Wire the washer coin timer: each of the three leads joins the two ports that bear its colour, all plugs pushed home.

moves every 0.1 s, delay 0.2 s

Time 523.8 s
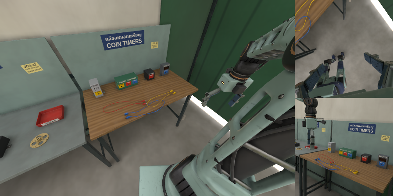C545 R593604341499600500600501501138e546505272

hold
B501499502
B505495507
B511489514
B516484520
B521480527
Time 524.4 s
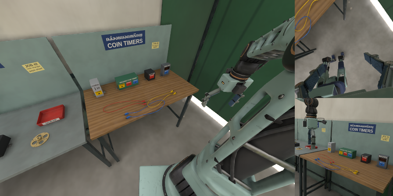C544 R593604341500600500600500501138e546505273

B526476533
B530473537
B533470541
B535467544
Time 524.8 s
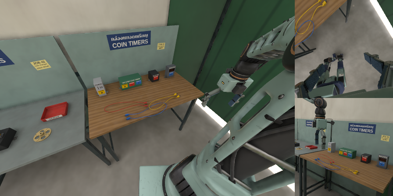C544 R593604341500600500600500501138e546505272

B536466547
B538466548
B538466548
B538466547
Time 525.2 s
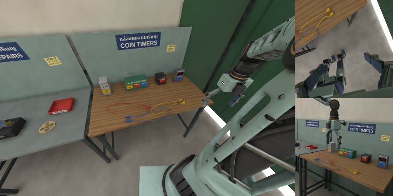C545 R593604341499600500600501501138e544505270

B536467545
B533469542
B530471540
B527475535
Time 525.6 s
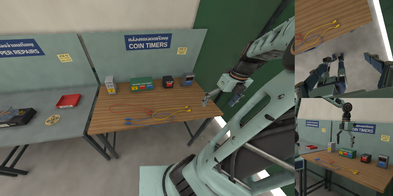C545 R593604341499600500600501501138e545505270

B523479529
B518483523
B512488516
B507493509
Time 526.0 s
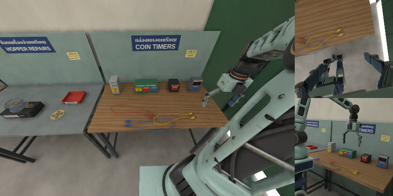C545 R593604341499600500600501501138e545505271

hold
hold
hold
hold
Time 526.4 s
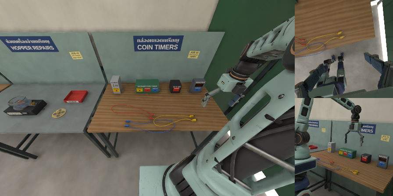C545 R593604341499600500600501501138e546505272

hold
R495503501499502500460
R489507503497506500460
R479513507495511499460
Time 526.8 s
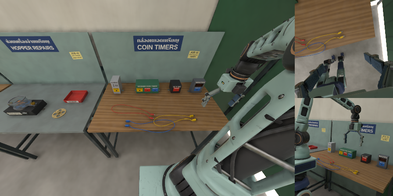C545 R592605341499600500600501500137e546505273

R469519510493516498460
R459524513492522497460
R451529516493526496460
R448532517495528495460
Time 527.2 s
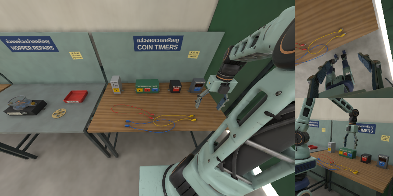C545 R582611344501600491598498482098e547506276

R447532517498528493460
R448531517501528490472
R447532517503528487500
R448531518506527485500
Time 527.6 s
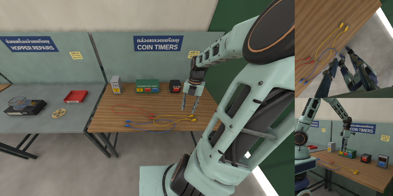C545 R559625351505598483582486444039e548509287

R450530518509525484500
R452529516511524482500
R455526515511522480500
R457525515512520479500e455524535
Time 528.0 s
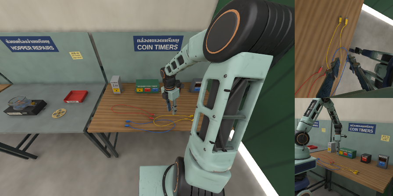C545 R535640359526596488545476414033e535515304

R458524514514519478500e449530534
R460523513514517477500
R463522512513516477500
R467519511512513478500
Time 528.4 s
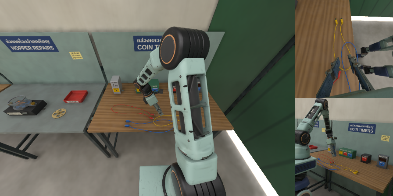C545 R517651365554584492512483402033e513528320

R472516509511511481500
R481511506508507487500
R489507504505504492500
R495503502
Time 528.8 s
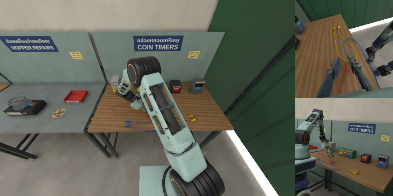C545 R506657369573568493493496400033e495544326

hold
R500500499500500500500
hold
hold
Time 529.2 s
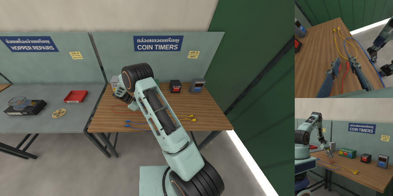C545 R504658370576564493491500400033e489550327

R501509499500500500497
R502518498
R503529497
R503534497
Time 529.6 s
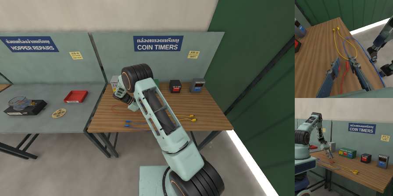C544 R504661369576564493491500400031e489551327

R502529498e498519508
R500518500
R500508500
hold
